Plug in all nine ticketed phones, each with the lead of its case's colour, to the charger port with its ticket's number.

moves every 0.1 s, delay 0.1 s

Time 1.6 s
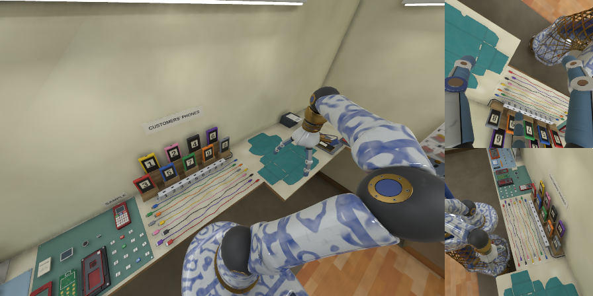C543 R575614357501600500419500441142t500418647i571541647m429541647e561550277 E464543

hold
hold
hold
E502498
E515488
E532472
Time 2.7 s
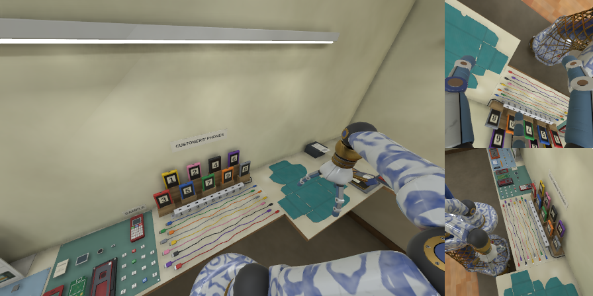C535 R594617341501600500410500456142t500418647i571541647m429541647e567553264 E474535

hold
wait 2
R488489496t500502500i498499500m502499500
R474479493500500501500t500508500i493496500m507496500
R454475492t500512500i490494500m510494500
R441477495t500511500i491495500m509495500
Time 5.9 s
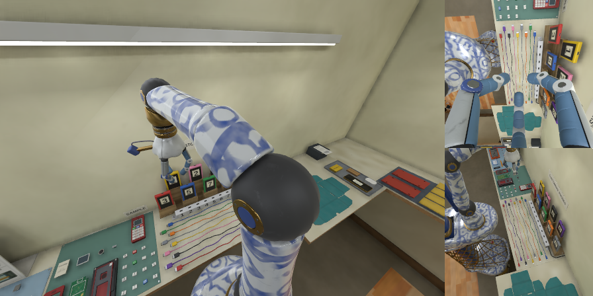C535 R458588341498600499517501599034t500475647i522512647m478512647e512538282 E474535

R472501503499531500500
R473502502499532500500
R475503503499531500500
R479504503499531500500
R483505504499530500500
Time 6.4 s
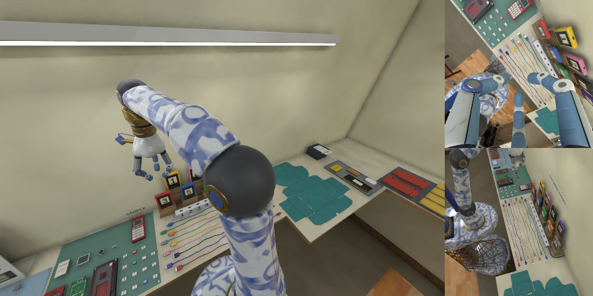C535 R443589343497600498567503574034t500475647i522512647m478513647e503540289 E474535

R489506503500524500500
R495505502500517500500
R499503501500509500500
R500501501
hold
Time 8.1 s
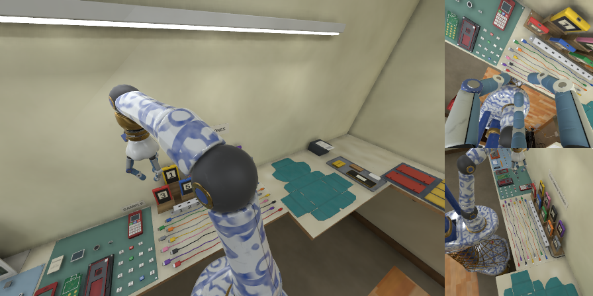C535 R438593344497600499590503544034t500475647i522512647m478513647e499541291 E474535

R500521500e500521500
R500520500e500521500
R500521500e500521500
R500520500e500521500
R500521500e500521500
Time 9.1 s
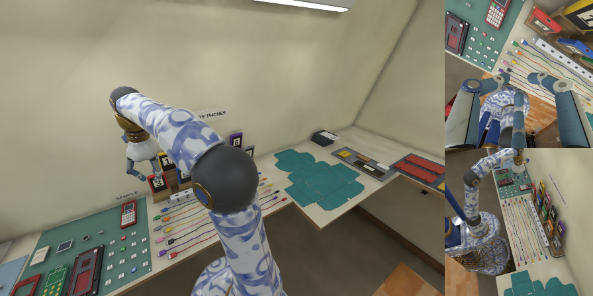C535 R438593344497600499590503544034t500475647i522512647m478513647e499541291 E474535

R500520500e500521500
R500519500e500521500
R500521500e500521500
R500522500e501521500
R500521500e501521500
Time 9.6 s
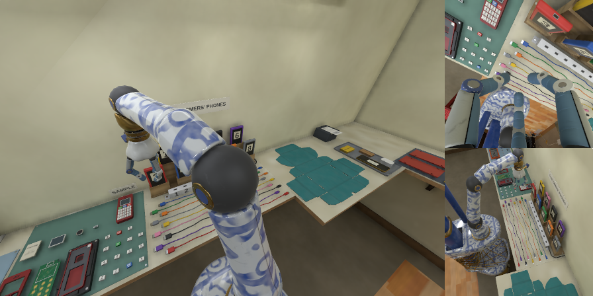C535 R438593344497600499590503544034t500475647i522512647m478513647e499541291 E474535

R501520500e500521499
R501521500e500521499
R500521500e500522500
R500521500e500522500
R500522500e500522500
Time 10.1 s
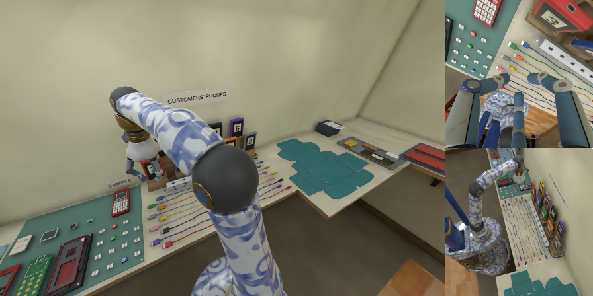C535 R438593344497600499590503544034t500475647i522512647m478513647e499541291 E474535

R500521500e500522500
R500521500e500522500
R500522500e500522500
R500521500e500521500
R500521500e500521500
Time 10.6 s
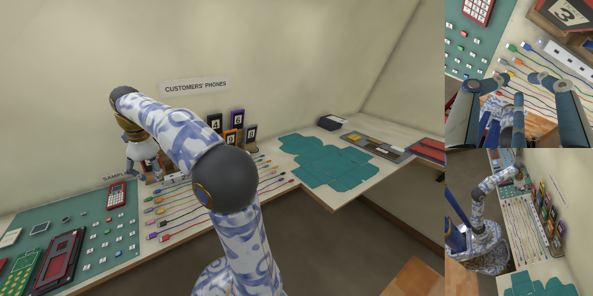C535 R438593344497600499590503544034t500475647i522512647m478513647e499541291 E474535

R500520500e500521500
R500521500e500521500
R500521500e500521500
R500520500e500521500
R500519500e500521500
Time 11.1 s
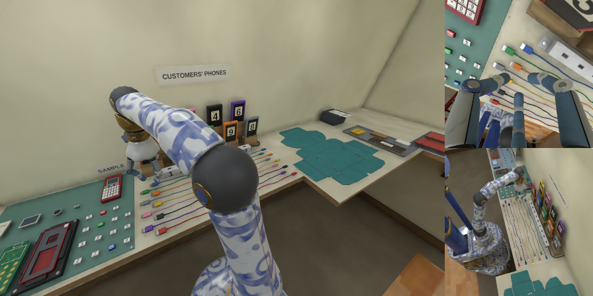C535 R438593344497600499590503544034t500475647i522512647m478513647e499541291 E474535

R500517500e500521500
R500515500e500521500
R500511500e500516500
R501507500e500509500
hold
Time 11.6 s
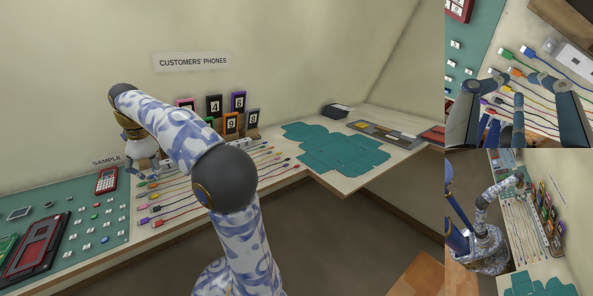C535 R438591344497600499590503544034t500475647i522512647m478513647e499541291 E474535

R500501500
hold
hold
hold
R501509500500501500500
R502517500
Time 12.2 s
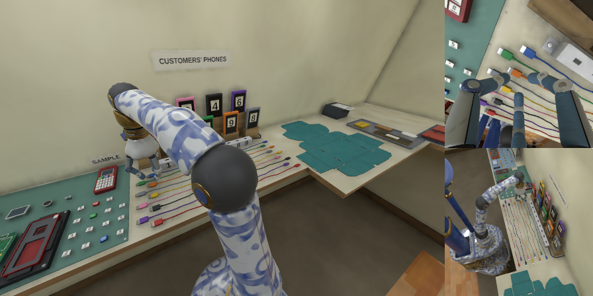C535 R438591344497600499590503544034t500475647i522512647m478513647e499541291 E474535

R503520499
R503519499
R502515500
R501510500
R500505500
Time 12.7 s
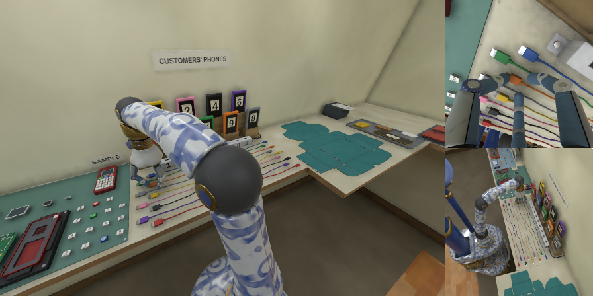C535 R439600344497600499590503544034t500475647i522512647m478513647e500541290 E474535

hold
hold
hold
R500499500
R500496500t500499499
R501496500
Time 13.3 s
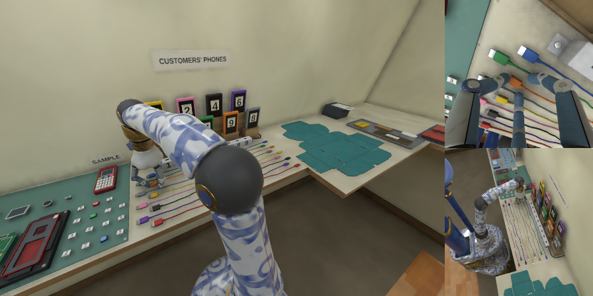C535 R439600344497600499590503544034t500475647i522513647m478513647e500541290 E474535

R502498501
hold
R500502500t500501501
R500504500
R500505500
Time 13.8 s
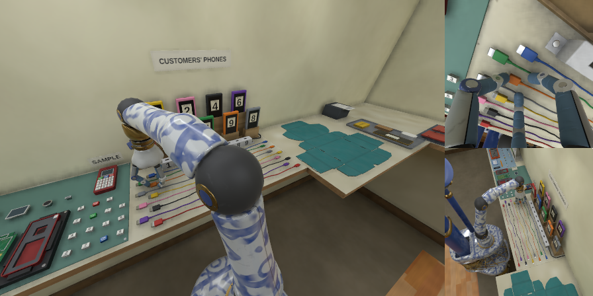C535 R439600344497600499590503544035t500474646i522513647m478513647e500541290 E474535

hold
hold
R500502500501500498500
R500502500502500497500
hold
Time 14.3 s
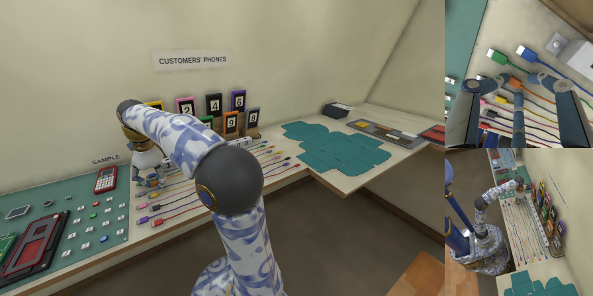C535 R439601344498600500590501544034t500475647i522512646m478513647e500540290 E474535

R500502500
Ri501501501
hold
Ri498499500m503498500
Ri496498500m505497500
Ri496497500
Ri495497500m505497500
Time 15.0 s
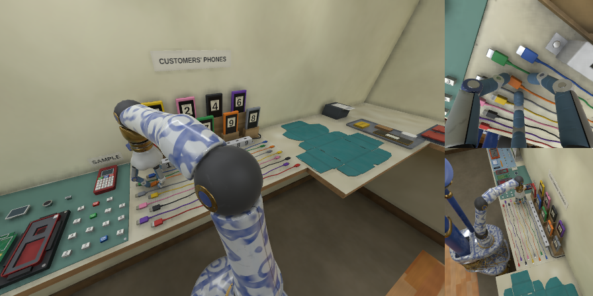C535 R439601344499600501590500544032t500475647i521512647m481511647e500541290 E474535

Ri495497500m505497500
Ri497498500m505497500
Ri499499499m505497500
R500503499499500499500m505497500
Rt500507498i490495496m507496496
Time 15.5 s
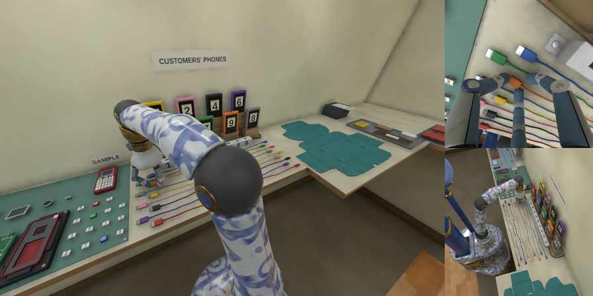C535 R439601345499600501590500544026t500475647i520511647m487508648e500541290 E474535

Ri489494496m508495495
Rt500508497i489494496m508495494
Rt500509497i493496497m508493495
Ri492496496m509493494
R500501501t500510496i491495496m510492494
R500500501t500511496i491494495m511492493
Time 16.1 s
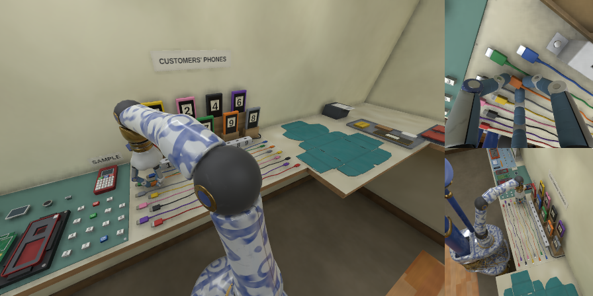C535 R439601344500600500590500544019t500476647i513508645m489508646e500541290 E474535

R501499500t500512496i490494495m512491493
R501497500t500513495i490493494m513490492
R500494500
R500492500i490494495m512492493
R500488500t500509496i489495494m513492492
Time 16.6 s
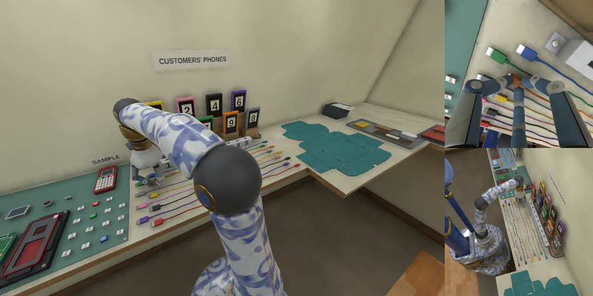C535 R439600344500600500590500544012t500481645i511506644m491505645e500541290 E474535

R500488500t500510496i488494494m514492492
R500492500
Rt500509496i492496496m509494494
hold
Ri491496496
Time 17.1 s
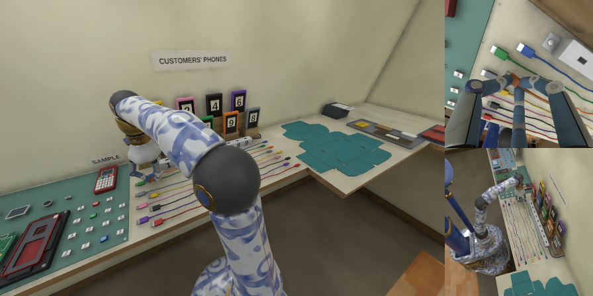C535 R439595344500600501590500544010t500480646i510504644m493505644e500541290 E474535

Rm510494494
R502498500501500500500
R511489502505500502500
R521480504510498504500
R533476510515490506500
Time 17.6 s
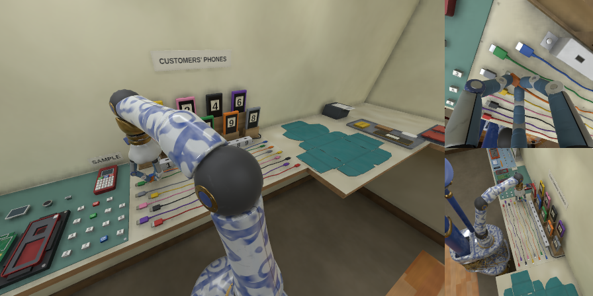C535 R441594345499600503590499544011t500480646i510505644m493505645e502540288 E474535

R540479517518483505500
R544482522520480504500
R545485525520480502500t500511496i490495495m511493494
R546487528521480500500t500512495i488494493m513492492
R547489530521480499500t500514494i486493492m514491490
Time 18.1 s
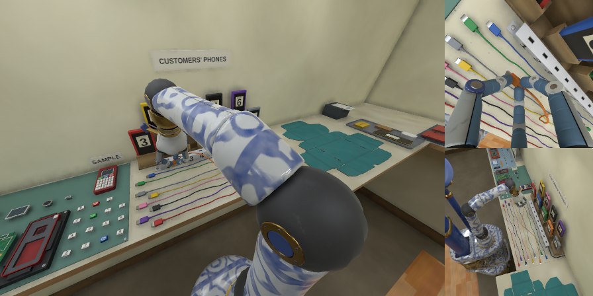C535 R460583354486594532575489565011t500480646i510505644m493505645e521537273 E474535

R547491530521481497500t500515493i485493491m516490489
R546493531522482496500
R546495532523482495500
R546496533522482493500e527507491
R545497534522483492500
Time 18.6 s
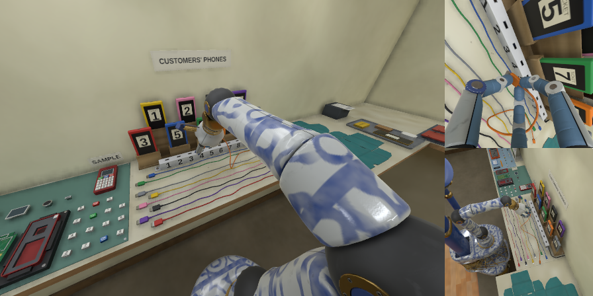C535 R485579371474577558548458577010t500480646i510504644m493504645e535539262 E474535

R546499535523484491500
R546500535523485490500
R545501535523486488500
R543503535523487487500
R542506535522488486500
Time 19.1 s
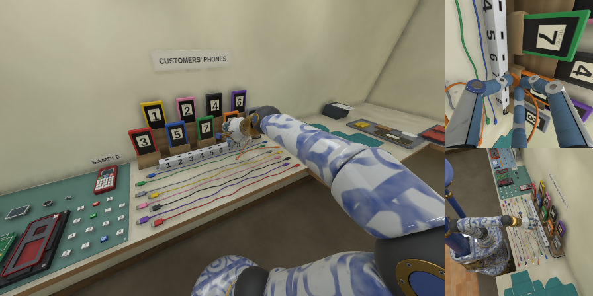C535 R508578389466556576516424563010t500480646i510504644m493504645e551544263 E474535

R540510536519488483500e544523527
R537514536515489480500e538523531
R525517528509492484500
R513516519505496490500
R504509509503499495500
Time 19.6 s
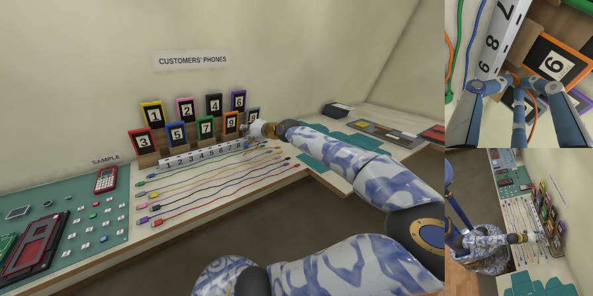C535 R527584406462543582481410538010t500480646i510504644m493504645e571555276 E474535

R501503503501500498500t500513494i488494493m513492492
Rt500510495i491496495m510494494
hold
hold
hold
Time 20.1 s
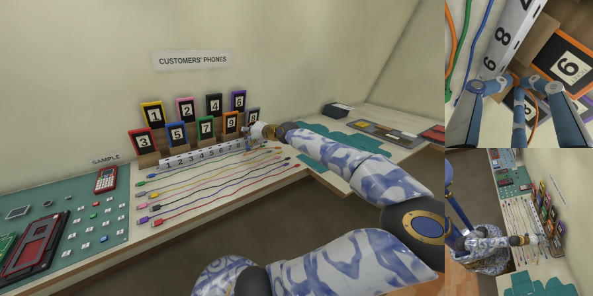C535 R528586409463542583477410536010t500480646i510504644m493505645e572556279 E474535

hold
R499499500
hold
R500499500
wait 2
R500503498501500501500
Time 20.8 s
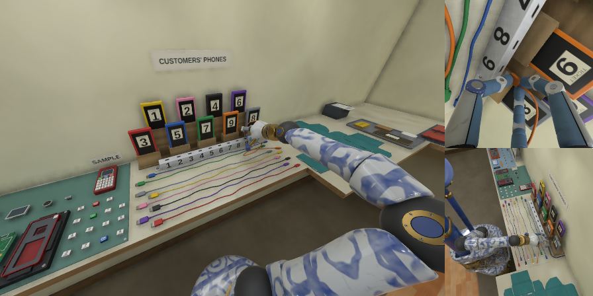C535 R528586409463542583477410536010t500480646i510504644m493505645e572556279 E474535

R500505496
R500505497501499501500
R500505500
R500505501500500500500
R500505500
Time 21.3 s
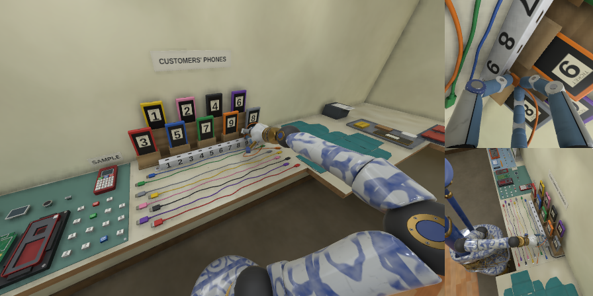C535 R528588408462541583478409535010t500480646i510504644m493505645e574557278 E474535

R500506500t500511495i489495494m511493493
R500507500t500512495m512492492
Rt500513494i487492492m514490490
Rt500513494i485490491m516488489
hold
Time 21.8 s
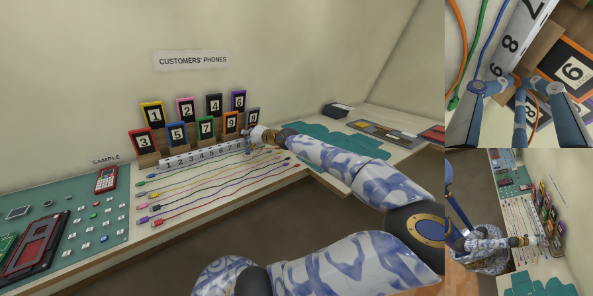C535 R528590408462540583478409534010t500483645i510507644m493507645e574557278 E474535

hold
hold
hold
hold
hold
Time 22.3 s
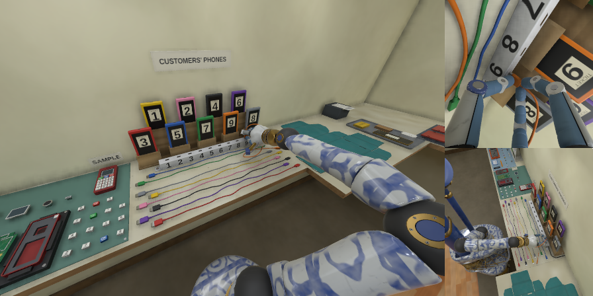C535 R528589408462540583478409534010t500483646i510507645m493507645e574557278 E474535

hold
hold
hold
hold
R500508501
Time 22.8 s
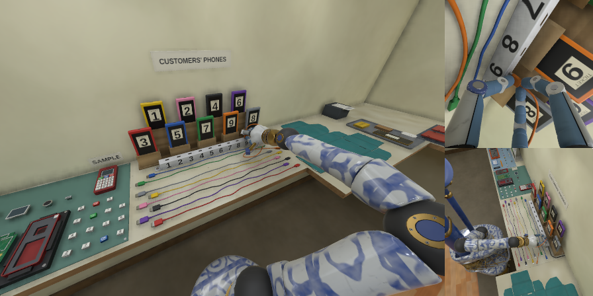C535 R528589408462540583478409534010t500483646i510507645m493507645e574557278 E474535

R500511501498500499500
R500510501492500496500
R500508501485500493500
R500506501482500491500
R500504501482500491500
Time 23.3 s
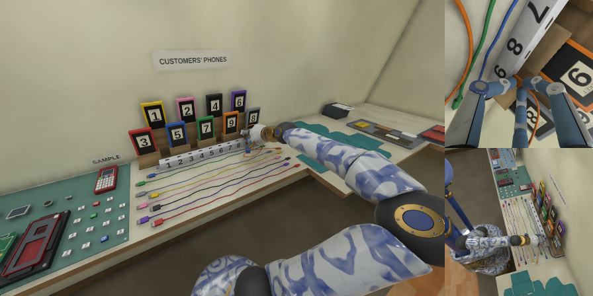C535 R528591408465552578473415545006t500491642i509509645m493508646e570555280 E474535

R499504502481500491500i484488490m517486488
R499504501482500491500t500501500
R499505500488500494500
R500507500
Ri485488489
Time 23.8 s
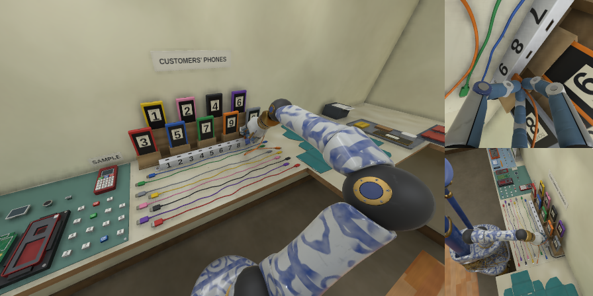C535 R528590408472573563464432563002t500495640i509509645m493507645e560550289 E474535

Ri484487489m518486488
R500500501500500500500
hold
R500502500t500501500
hold
hold
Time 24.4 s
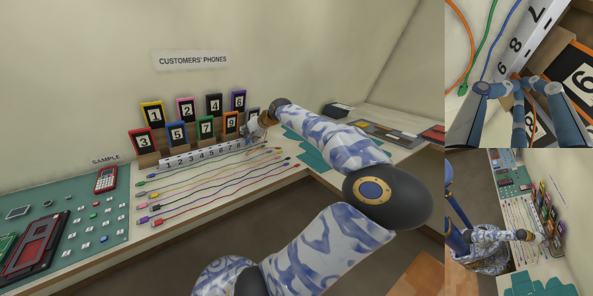C535 R528590409472572563464431563001t500494641i509506645m493504646e560550289 E474535

R500501499i484491490m517490489
R500500499t500495502i492495495m508495494
Rt500486504i505503499m493504499
R501500499t500482505i512508501m486509501
R501499498t500485504i514509501m484510501
R501497497i511506502m488507502
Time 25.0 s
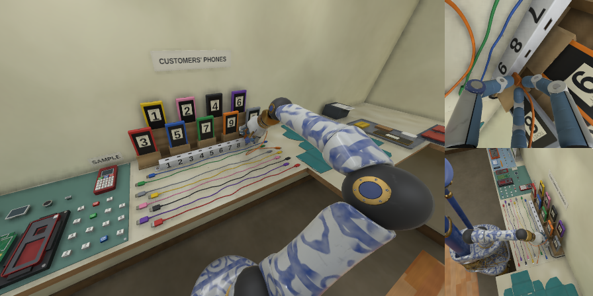C535 R528590408472573563464432563021t500480645i515509645m485508645e560549289 E474535

R502494495i504502501m495503501
R502490491500501501500
R495485484498504504500
R483482476496508507500
R466483468495511510500
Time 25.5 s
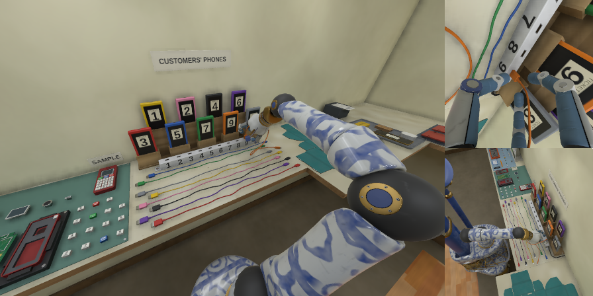C535 R527584403472573563469431566035t500474646i522513647m477513647e559548285 E474535

R453488462495513511500
R445493460495512511500e478490468
R443496461495511510500e484495474
R442497461494510509500e486496479
R441498462492510508500e484496486
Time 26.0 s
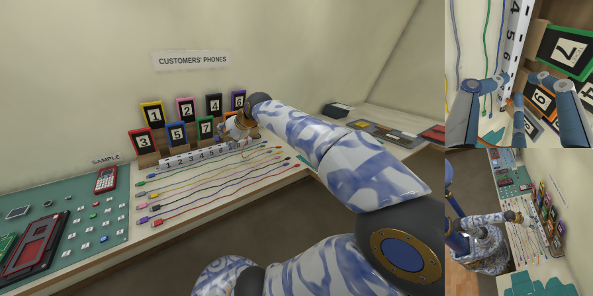C535 R502579384473573563497434575035t500474646i522513647m477513647e547542269 E474535

R441500463489510506500e480494495
R440501464487511505500e476493503
R439502465485511504500e472493510
R439503465484511503500e468493516
R438504465482512501500
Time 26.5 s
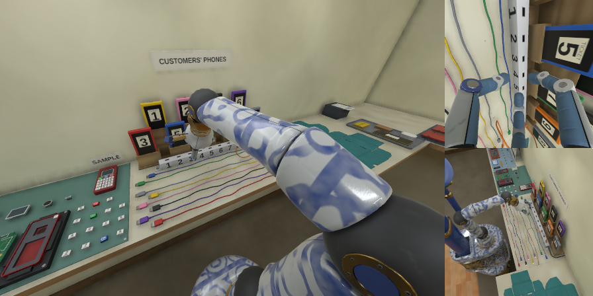C535 R471580365478583552519451585035t500474646i522513647m477513647e535539267 E474535

R439505467481512500500
R439508468480513499500
R438510469479514498500
R440514472479516496500
R445517477478516495500
